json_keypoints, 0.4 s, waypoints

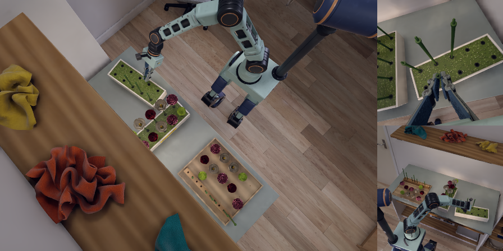R 446 -418 161, 51 -4 -86, -8 -100 0, 7. Base. Camera 647 80 1260, -13 -12 -98, -66 75 0
{"arm": {"points": [385.9, -413.2, 264.6, 447.5, -404.9, 161.1, 445.5, -431.4, 161.2]}, "base": [0.0, 0.0, 0.000]}

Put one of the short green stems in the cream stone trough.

{"arm": {"points": [385.8, -412.1, 257.9, 447.1, -406.9, 154.4, 445.6, -426.9, 154.4]}, "base": [0.0, 0.0, -0.001]}
